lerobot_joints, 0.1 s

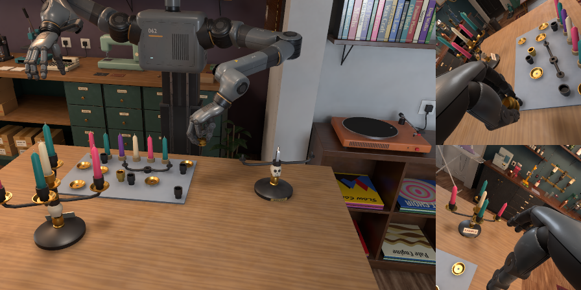R joints 49 118 -47 139 73 -41 66, 522 -299 1254, 15 13 -98, 99 -8 14, 96, tips 17 -13 122, 29 106 123, 6 107 125, -18 107 121. L joints 45 81 -55 118 97 -45 -24, 528 199 1060, 0 -1 -100, -44 90 -1, 20, tips 17 -27 123, 25 -62 125, 6 -64 124, -14 -43 57. Torso joints 798. Camera 1568 350 1557, -89 -8 -44, -11 99 3
{"right_j1.pos": 48.8, "right_j2.pos": 118.1, "right_j3.pos": -46.8, "right_j4.pos": 139.0, "right_j5.pos": 72.7, "right_j6.pos": -41.1, "right_j7.pos": 66.2, "right_grip.pos": 100, "right_thumb_x.pos": 16.9, "right_thumb_y.pos": -12.7, "right_thumb_z.pos": 121.9, "right_index_x.pos": 29.1, "right_index_y.pos": 106.0, "right_index_z.pos": 123.5, "right_middle_x.pos": 5.6, "right_middle_y.pos": 107.0, "right_middle_z.pos": 124.6, "right_ring_x.pos": -18.0, "right_ring_y.pos": 106.8, "right_ring_z.pos": 121.1, "left_j1.pos": 45.5, "left_j2.pos": 80.6, "left_j3.pos": -55.1, "left_j4.pos": 117.6, "left_j5.pos": 97.1, "left_j6.pos": -44.8, "left_j7.pos": -23.8, "left_grip.pos": 21, "left_thumb_x.pos": 16.8, "left_thumb_y.pos": -26.6, "left_thumb_z.pos": 123.5, "left_index_x.pos": 24.9, "left_index_y.pos": -62.0, "left_index_z.pos": 124.8, "left_middle_x.pos": 5.6, "left_middle_y.pos": -64.4, "left_middle_z.pos": 124.0, "left_ring_x.pos": -13.6, "left_ring_y.pos": -42.9, "left_ring_z.pos": 56.7, "t1.pos": 797.6}

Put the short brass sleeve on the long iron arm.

{"right_j1.pos": 48.9, "right_j2.pos": 118.2, "right_j3.pos": -46.8, "right_j4.pos": 139.0, "right_j5.pos": 72.8, "right_j6.pos": -41.2, "right_j7.pos": 66.2, "right_grip.pos": 100, "right_thumb_x.pos": 16.8, "right_thumb_y.pos": -12.7, "right_thumb_z.pos": 121.9, "right_index_x.pos": 29.1, "right_index_y.pos": 105.9, "right_index_z.pos": 123.5, "right_middle_x.pos": 5.6, "right_middle_y.pos": 107.0, "right_middle_z.pos": 124.6, "right_ring_x.pos": -18.0, "right_ring_y.pos": 106.8, "right_ring_z.pos": 121.1, "left_j1.pos": 45.0, "left_j2.pos": 86.4, "left_j3.pos": -53.4, "left_j4.pos": 113.7, "left_j5.pos": 109.3, "left_j6.pos": -46.6, "left_j7.pos": -36.4, "left_grip.pos": 6, "left_thumb_x.pos": 19.2, "left_thumb_y.pos": -41.7, "left_thumb_z.pos": 119.4, "left_index_x.pos": 23.9, "left_index_y.pos": -53.2, "left_index_z.pos": 122.0, "left_middle_x.pos": 5.6, "left_middle_y.pos": -58.0, "left_middle_z.pos": 121.5, "left_ring_x.pos": -13.5, "left_ring_y.pos": -43.1, "left_ring_z.pos": 56.8, "t1.pos": 797.1}
